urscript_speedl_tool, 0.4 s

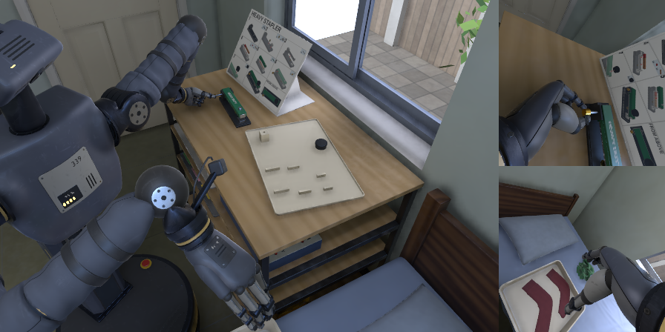R -37 571 305, 0 100 0, 84 0 -54, 96, tips 15 -12 123, 21 106 124, 4 106 125, -13 107 122, -28 104 102. L -180 840 1309, 92 35 17, 32 -42 -85, 4, tips 16 -32 124, 16 -57 126, 7 -45 62, -10 -43 56, -22 -42 51. Base. Camera 880, -2 69 73, 100 3 0

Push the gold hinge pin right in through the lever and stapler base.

speedl(in_tool([0.000, 0.000, 0.000, 0.00, 0.00, 0.00]), a=5) # right
rq_move(0) # right
set_thumb([0.000, 0.000, 0.000]) # right
set_index([0.000, 0.000, 0.000]) # right
set_middle([0.000, 0.000, 0.000]) # right
set_ring([0.000, 0.000, 0.000]) # right
set_little([0.000, 0.000, 0.000]) # right
speedl(in_tool([0.010, 0.001, 0.021, 0.00, 0.00, 0.00]), a=5) # left
rq_move(255) # left
set_thumb([0.000, 0.000, 0.000]) # left
set_index([0.000, 0.000, 0.000]) # left
set_middle([0.000, 0.000, 0.000]) # left
set_ring([0.000, 0.000, 0.000]) # left
set_little([0.000, 0.000, 0.000]) # left
set_base([0.000, 0.000, 0.000])
